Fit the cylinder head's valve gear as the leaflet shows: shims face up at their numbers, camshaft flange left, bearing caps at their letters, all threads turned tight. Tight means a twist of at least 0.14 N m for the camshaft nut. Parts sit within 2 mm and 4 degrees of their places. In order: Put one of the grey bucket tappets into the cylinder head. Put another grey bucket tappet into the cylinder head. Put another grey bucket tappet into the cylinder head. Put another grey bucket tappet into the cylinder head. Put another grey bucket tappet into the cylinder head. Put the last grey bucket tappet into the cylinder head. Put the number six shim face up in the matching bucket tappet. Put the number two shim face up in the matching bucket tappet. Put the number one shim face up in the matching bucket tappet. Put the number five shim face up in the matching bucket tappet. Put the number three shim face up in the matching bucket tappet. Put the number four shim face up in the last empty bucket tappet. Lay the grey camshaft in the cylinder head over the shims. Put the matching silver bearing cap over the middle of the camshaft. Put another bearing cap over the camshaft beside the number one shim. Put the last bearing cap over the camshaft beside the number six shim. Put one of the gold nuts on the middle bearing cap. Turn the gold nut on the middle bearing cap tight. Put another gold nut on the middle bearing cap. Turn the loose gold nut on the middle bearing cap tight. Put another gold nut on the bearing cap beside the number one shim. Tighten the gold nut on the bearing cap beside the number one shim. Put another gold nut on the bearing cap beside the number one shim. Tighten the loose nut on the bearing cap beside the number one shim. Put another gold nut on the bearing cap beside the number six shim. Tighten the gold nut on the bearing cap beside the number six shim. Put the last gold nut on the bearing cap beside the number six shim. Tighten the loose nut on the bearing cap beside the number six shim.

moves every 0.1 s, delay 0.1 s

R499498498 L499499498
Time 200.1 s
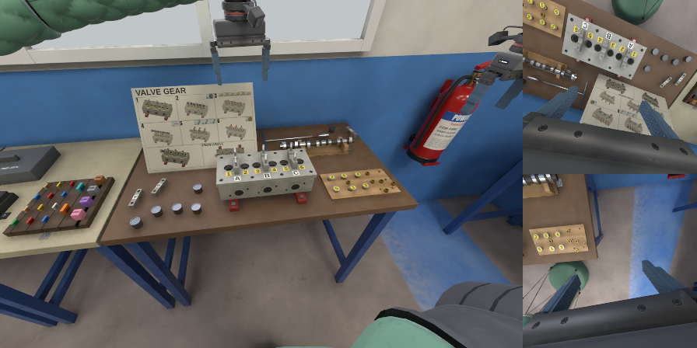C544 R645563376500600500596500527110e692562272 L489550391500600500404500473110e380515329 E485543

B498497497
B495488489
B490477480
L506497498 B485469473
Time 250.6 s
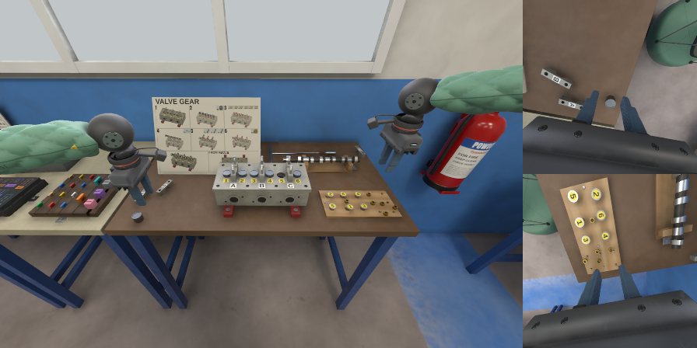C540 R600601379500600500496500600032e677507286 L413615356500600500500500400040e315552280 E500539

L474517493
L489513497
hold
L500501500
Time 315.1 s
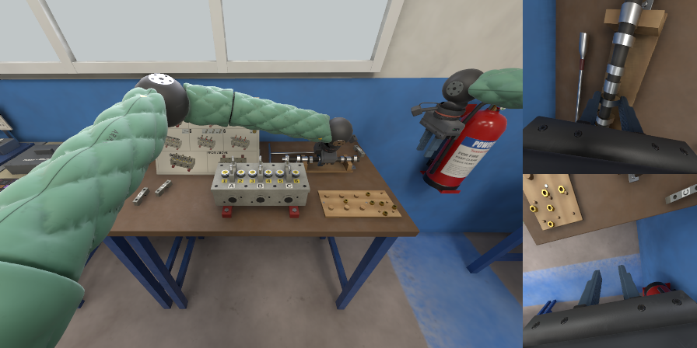C540 R641600398500600500500500600031e683520280 L562627423500587550500550413033e442544366 E500539

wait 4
L499487499
L498474499
L497454499501503502500
L496441495501508504500
L495444493501512506500
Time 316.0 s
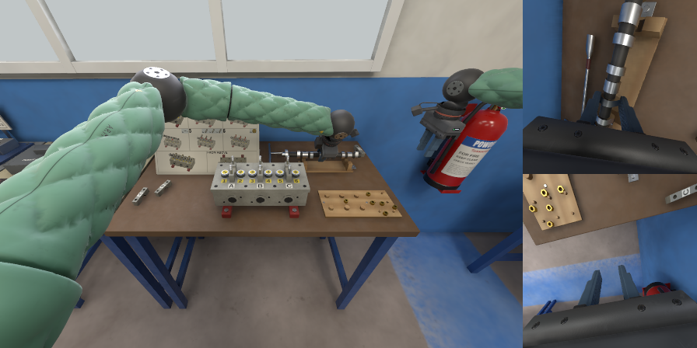C540 R641601398500600500500500600031e683520279 L561619423499587549497549413033e441539365 E500539

L493456494501515508500
L492468495501517509500
L492473495501517509500e498483496
L491477494501517509500
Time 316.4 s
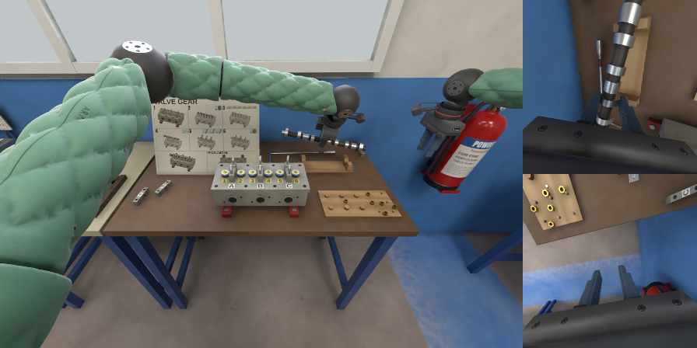C540 R641600398500600500500500600031e683520280 L559601421500587550474548416033e437528363 E500539

L492478494501517510500
L492481493501516509500
L492482494501516509500
L491483494500516509500
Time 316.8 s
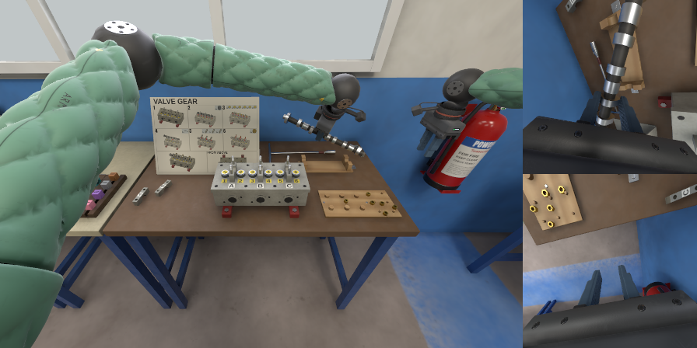C540 R641600398500600500500500600031e683520280 L556594419500587550447542427033e434520361 E500539

L491482494500517510500
L492482494501517509500
L492482493501516509500
L492482493501516509500
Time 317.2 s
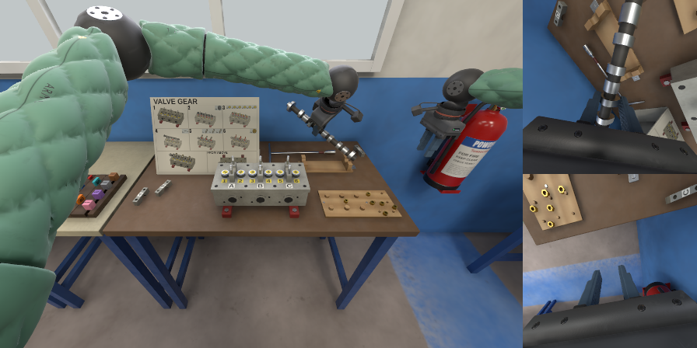C540 R641600398500600500500500600031e683520280 L552589417500587550425533443033e431515359 E500539

L491482494501516510500
L491482494500517510500
L491482494500516509500
L492482494501516509500
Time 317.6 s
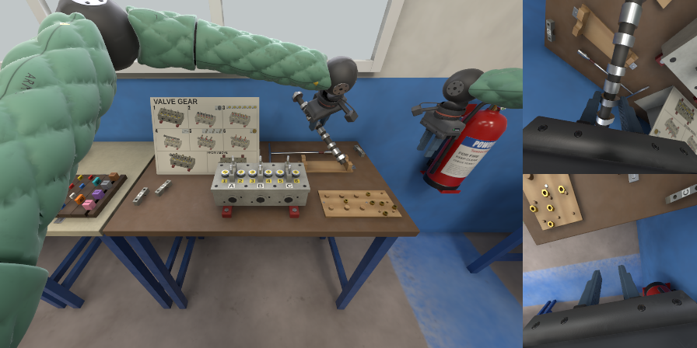C540 R641600398500600500500500600031e683520280 L549583415500587550409520464033e428510358 E500539

L492482494501517509500
L492482493501517510500e500492497
L491482494500517510500e499493497
L491483494500516509500e499494497
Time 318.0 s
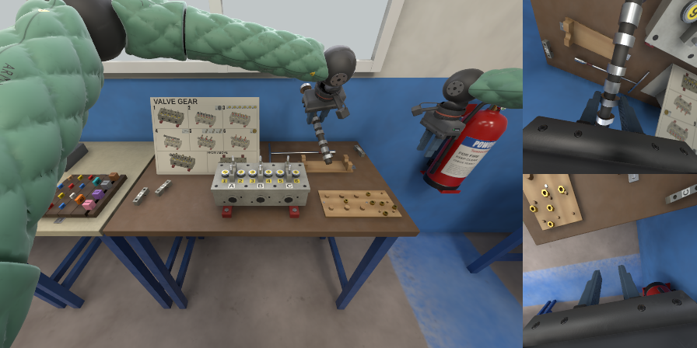C540 R641600398500600500500500600031e683520280 L546578413500587550401507488033e425505355 E500539

L491484494500516509500e498496498
L492486493501516509500e499496498
L492487493501517509500e500497499
L491489494501516509500e499498499
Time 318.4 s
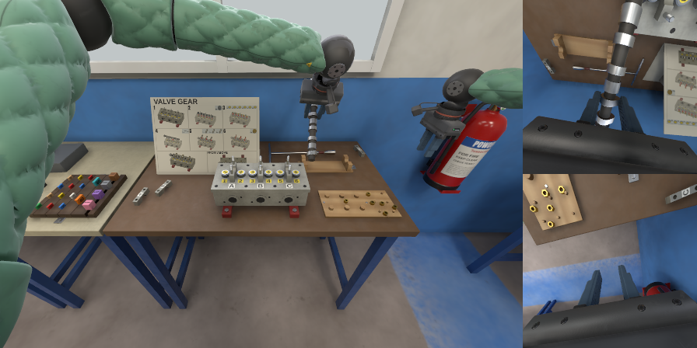C540 R641600398500600500500500600031e683520280 L543573411500587550401492513033e422501353 E500539

L491489494501516509500e499498499
L492491493500516509500e500499499
L492491494500517510500
L492491494501517510500
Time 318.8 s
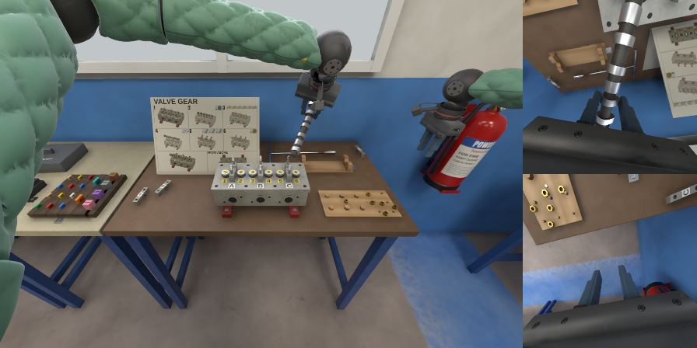C540 R641600398500600500500500600031e683520280 L540570409500587550409479537033e418498351 E500539

L491493494501516509500
L491494493500516509500
L491494494500516509500
L492495494501516509500
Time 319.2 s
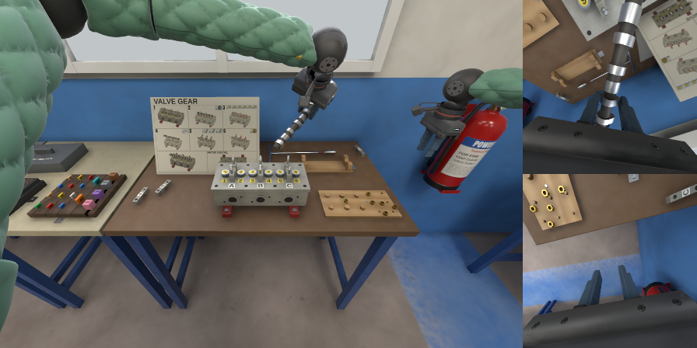C540 R641600398500600500500500600031e683520280 L537569407500587550426467558033e415497350 E500539

L492496493501516509500
L492497493501516510500
L492496494501516510500e500500500
L491497494500516509500
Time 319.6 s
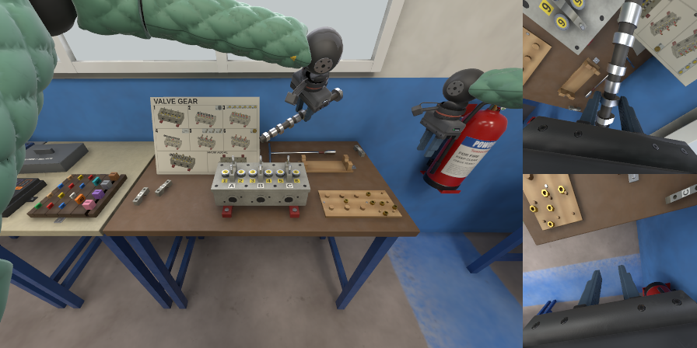C540 R641600398500600500500500600031e683520280 L534569405500587550448457574033e413496349 E500539

L491497493500517509500
L491497493500517510500e499500500
L492497493501516509500e504494498
L496497494501511506500e516470487
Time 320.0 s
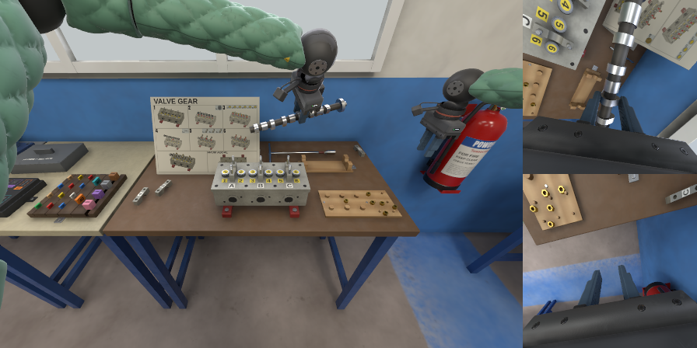C540 R641600398500600500500500600031e683520280 L531570403500587550475452584033e410494347 E500539

L497496496501505503500e526452476
L497493497501501502500e524463481
L497493498e512490495
Le506502503
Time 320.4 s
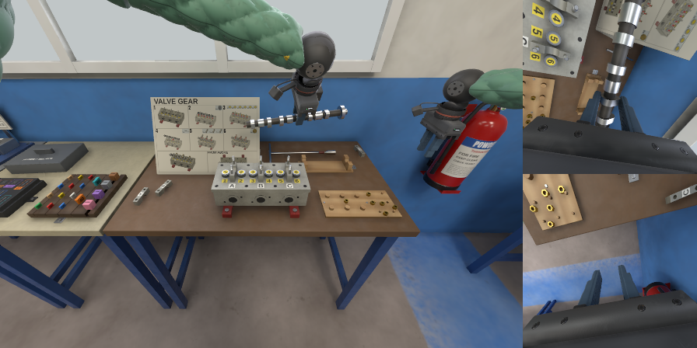C540 R641600398500600500500500600031e683520280 L530570403500586550486450586033e415479339 E500539

hold
hold
L499495497500501500500
hold
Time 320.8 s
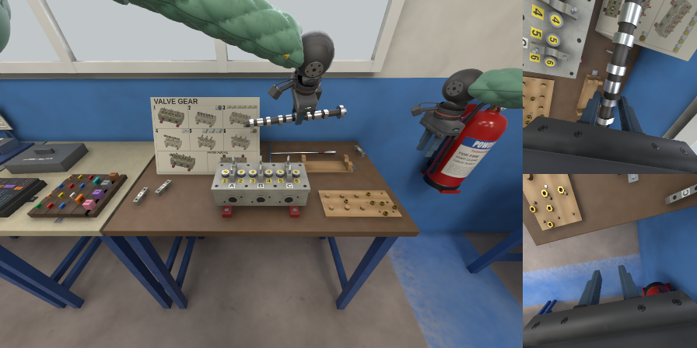C540 R641600398500600500500500600031e683520280 L529571403500587550486450586033e415479339 E500539

hold
hold
L498489498501497499500
L496484497501494497500
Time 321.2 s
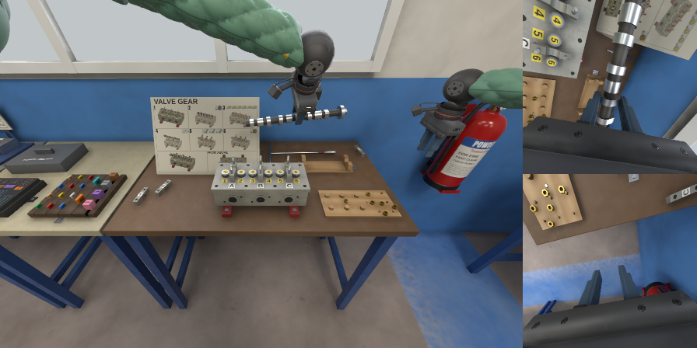C540 R641600398500600500500500600031e683520280 L529570403500587550487451586033e414479339 E500539

L494486495501489494500
L492494493500486491500e499502501
L491498493500484490500e499503502
L490499494501484491500e499503502
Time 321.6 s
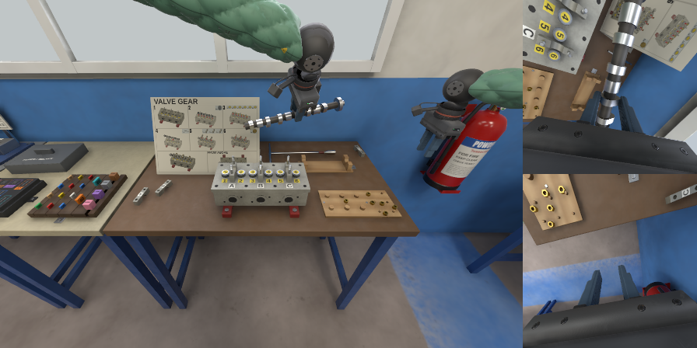C540 R641600398500600500500500600031e683520280 L528567401500587550470452583033e413477337 E500539

L490499493501484491500e499504503
L491499493500484491500e499504502
L491498493500484491500e499504502
L491499493500484491500e499504502
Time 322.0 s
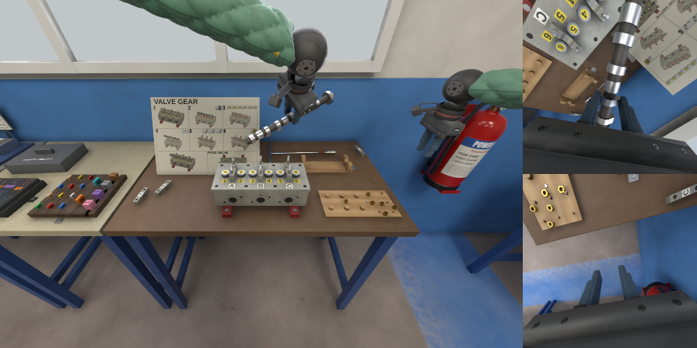C540 R641600398500600500500500600031e683520280 L524569399500586550445458572033e410477336 E500539

L491498493501484490500e498503502
L491498493501484490500e498504503
L491499493500484491500e498504503
L491500493500484491500e499505503
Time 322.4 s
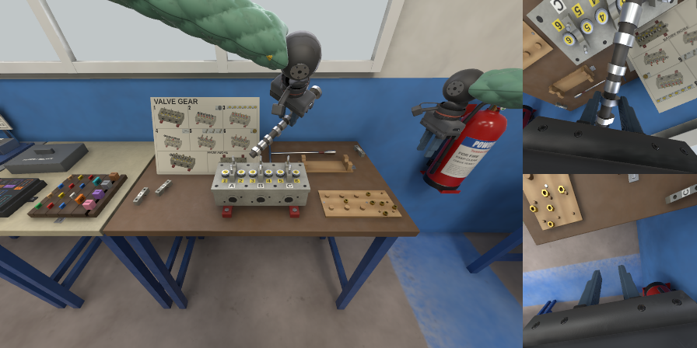C540 R641600398500600500500500600031e683520280 L521570397500586551424467556033e406477335 E500539

L491499493500484490500e498505502
L491498493500484490500e498504502
L491499493500484491500e498504503
L491499493500484491500e498505503
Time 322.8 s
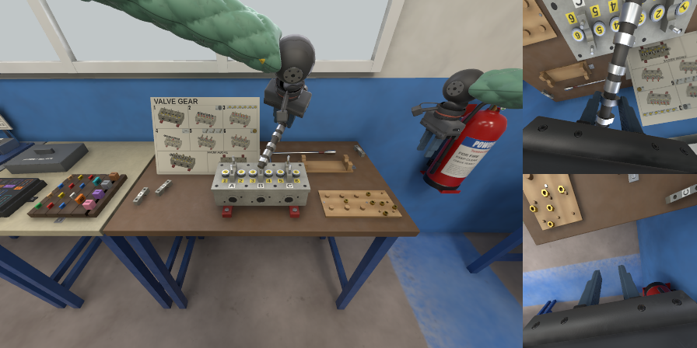C540 R641600398500600500500500600031e683520280 L518571395500587550409480535033e403477334 E500539

L491499494500484491500e498506503
L491499494501484490500e497505502
L491499493501484490500e497505503
L491499493500484490500e497505503
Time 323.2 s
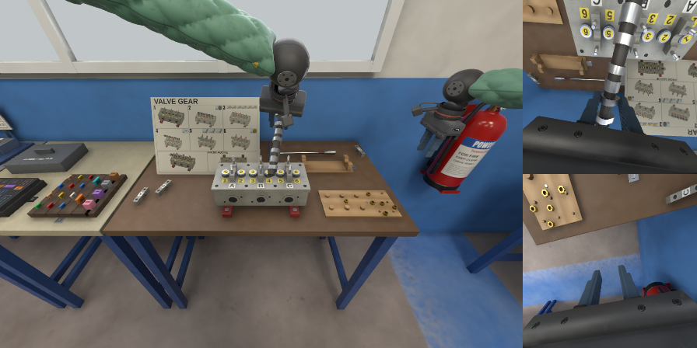C540 R641600398500600500500500600031e683520280 L514573393500587550401493511033e401478333 E500539

L491499493500484490500e497505502
L491499493500483490500e497506503
L491499493500483491500e497506503
L491498493501484491500e497506503
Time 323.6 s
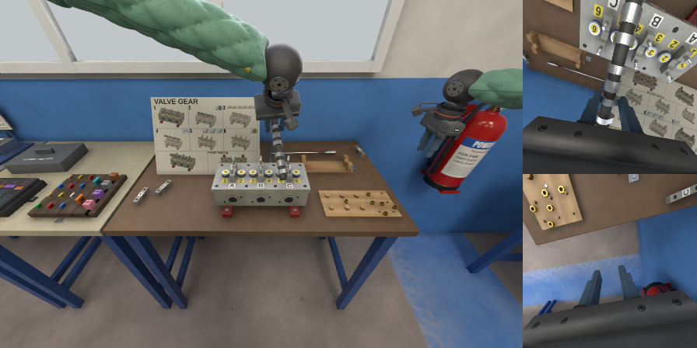C540 R641600398500600500500500600031e683520280 L511574391500587550401508487033e397479333 E500539

L491499493501484491500e497506502
L491498493501484490500e496505502
L491499493500484490500e496506503
L491499493500484490500e496506503
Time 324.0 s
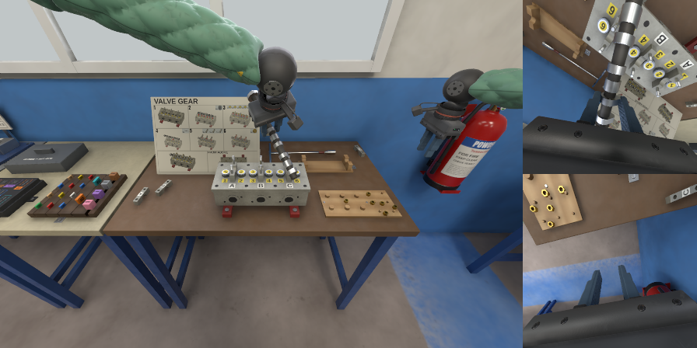C540 R641600398500600500500500600031e683520280 L508576389499586550409521463033e394479332 E500539

L491500493500484490500e496507503
L491499494501484490500e496506502
L491498493501484490500e496507502
L491498493500484491500e496508503
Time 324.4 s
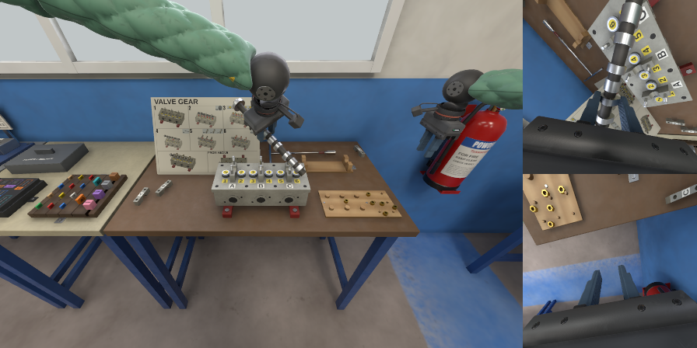C540 R641601398500600500500500600031e683520280 L504578387500586550425533442033e390481331 E500539

L492499493500484490500e497507503
L492500493501484490500e497506502
L491500493501484490500e496507502
L491501493500484490500e495509503
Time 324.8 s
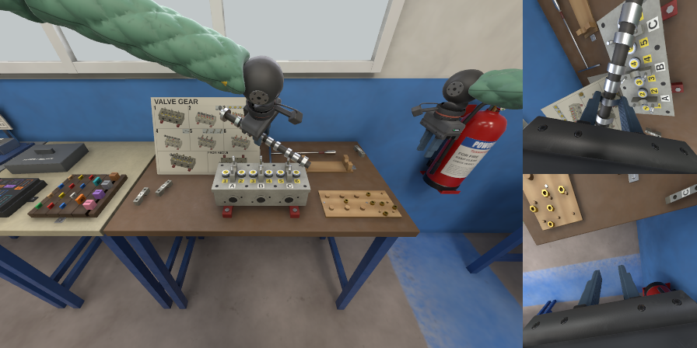C540 R641600399500600500500500600031e683520280 L501579385500586550447543427033e387482331 E500539

L491502494500484490500e496509504
L491505493501484491500e497510505
L491507493501484491500e497511506
L491510493500484490500e497513506
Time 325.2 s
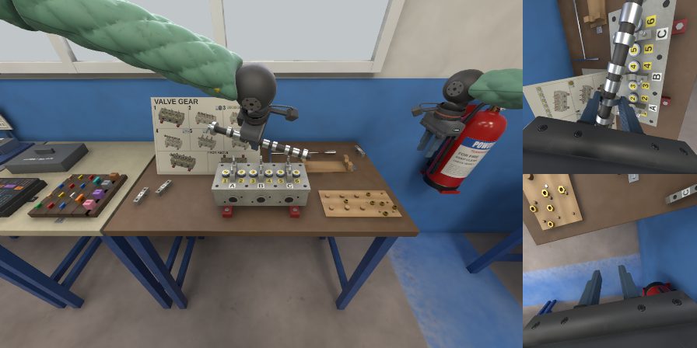C540 R641600399500600500500500600031e683520280 L498581383500586550473548417033e384485331 E500539

L492520494500486491500e499517510
L493528495501489494500e503521515
L496529497501494497500e506521517
L498522498e507516514
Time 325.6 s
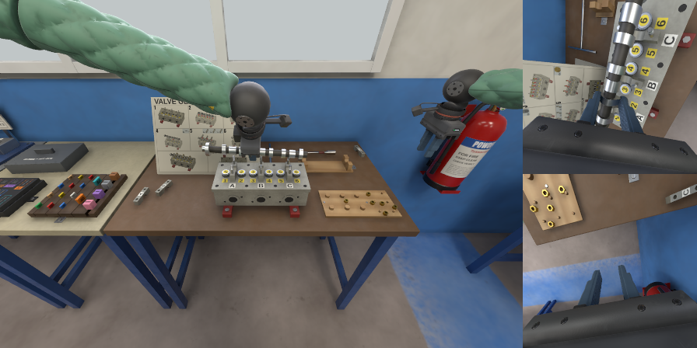C540 R641600399500600500500500600031e683520281 L495591381499586550497550414033e382491334 E500539

L499511497e506510509
L499501497e504505505
Le503503503
hold
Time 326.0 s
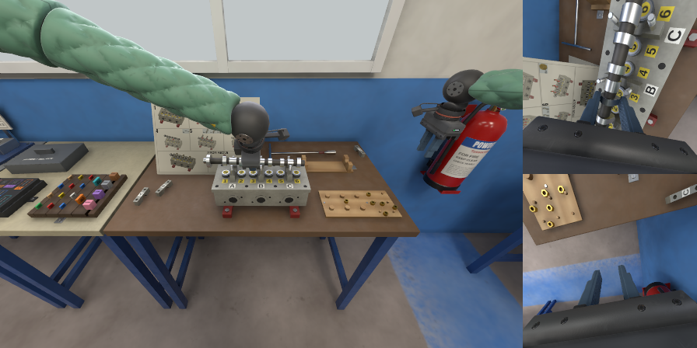C540 R641601398500600500500500600031e683520280 L495599381499586550499550414033e383495336 E500539

hold
L499496499501499499500
hold
hold
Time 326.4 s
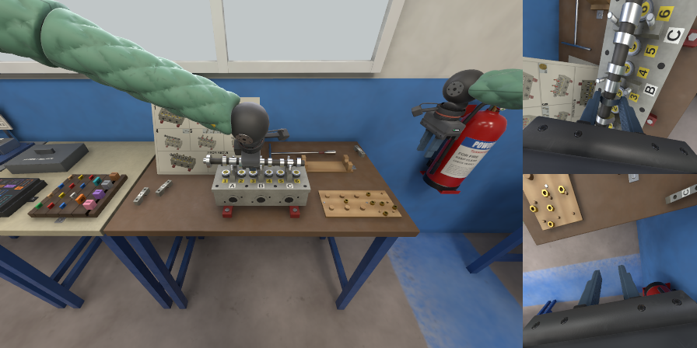C540 R641601399500600500500500600031e683520280 L495599381499586551499551414033e383495337 E500539

L499503498500500499500
L498510497500500498500e502512507
L497512497e503512507
L498508498e505509507
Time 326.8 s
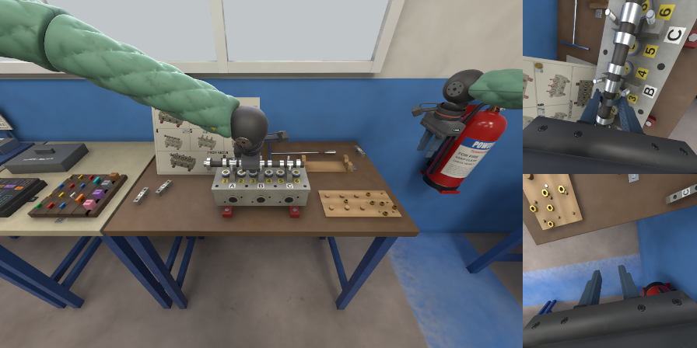C540 R641600399500600500500500600031e683520281 L495602381500587550501550413033e382497338 E500539

L499502498e505505505
L500498498
hold
hold
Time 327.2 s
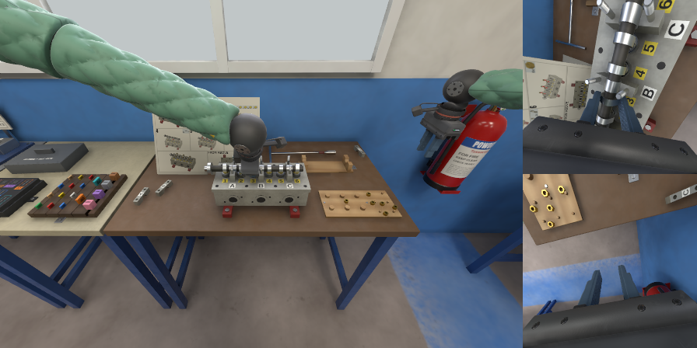C540 R641600398500600500500500600031e683520280 L495605380501586550501550414033e382499338 E500539

hold
L499499499500500500514
hold
hold
hold
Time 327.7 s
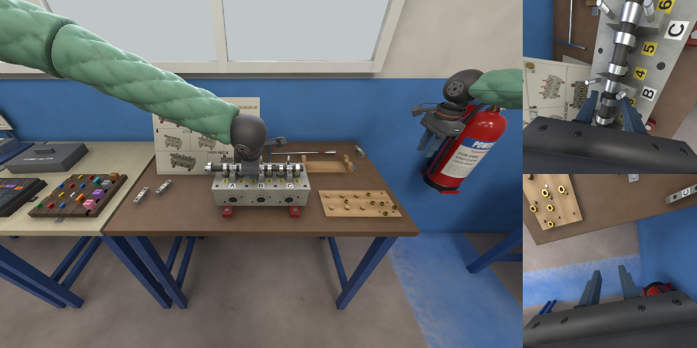C540 R641600399500600500500500600031e683520281 L495605381501587550500550413047e383499339 E500539

L498494499
L498483499
L492471500499501500500
L481463501497502501500e480485480
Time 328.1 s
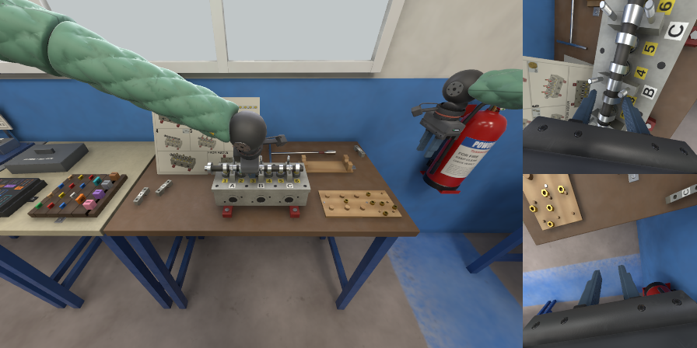C540 R641601399500600500500500600031e683520281 L494602381501587550500550413047e382498338 E500539

L466467502494503502535e469490474
L453478503492504503500e460501473
L445493505490505503500e456513475
L443504506490506502500e458519477
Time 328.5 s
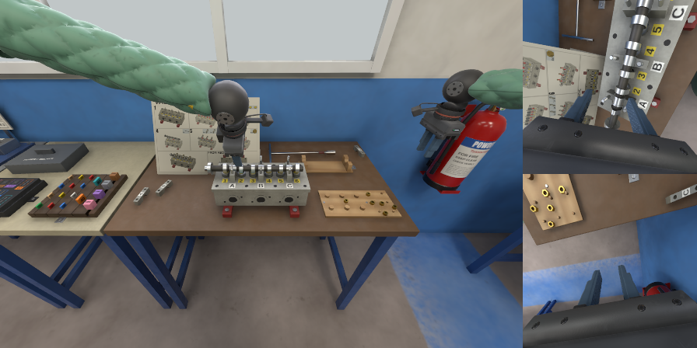C540 R641600399500600501500499600031e683520281 L482590382500590544495544410072e368493326 E500539

L444512506490506502500e462523480
L446515504490506503500e467524483
L447518504490506503500e469525484
L447522504491506502500e470536487
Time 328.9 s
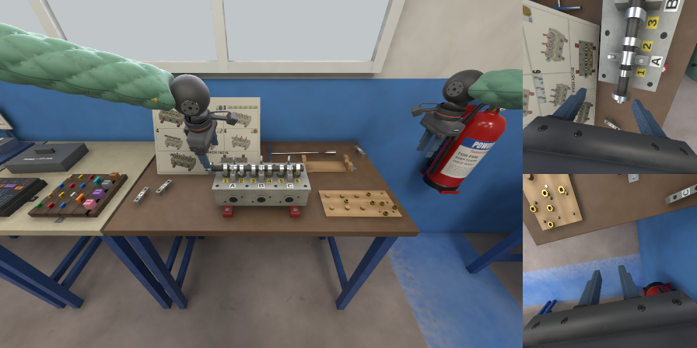C540 R642600399500600500500500600031e684520281 L460594384501595530486530406082e351502315 E500539

L448526504491506501500e469543488
L448527504491505501500
L450527504491505501500
L450527504491506502500e483532491
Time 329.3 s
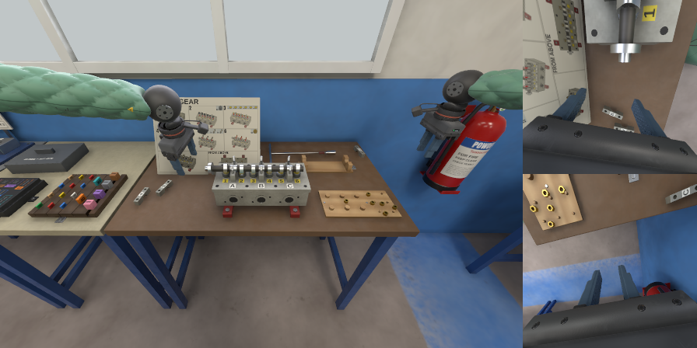C540 R642600399500600500500500600031e684520281 L438605386501599517477517404082e337517308 E500539

L452526504492506501500e484534491
L453526504492505501500e487528492
L462523503494504501500
L476521501496502500500
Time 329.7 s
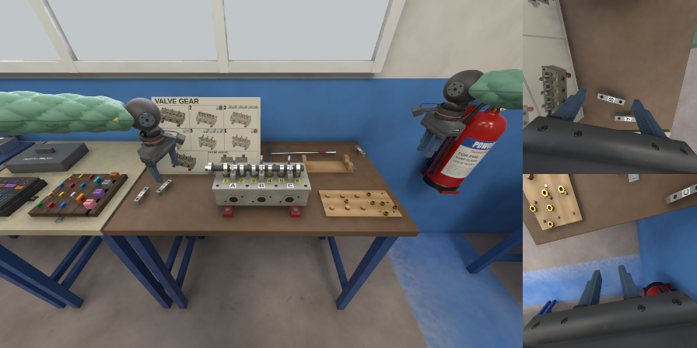C540 R642600399500600500500500600031e684520281 L418616388500600504469504405082e329529301 E500539

L489515500498501500500
L496507500
L500501499
hold
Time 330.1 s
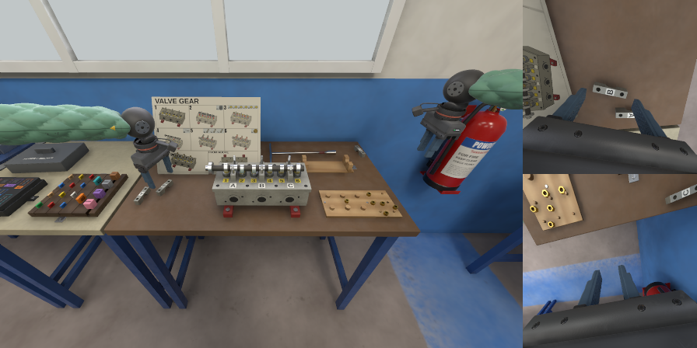C540 R642600399500600500500500600031e684520281 L412623389500600500467500406082e328532300 E500539

hold
L499499499
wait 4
L500499499
hold
hold
hold
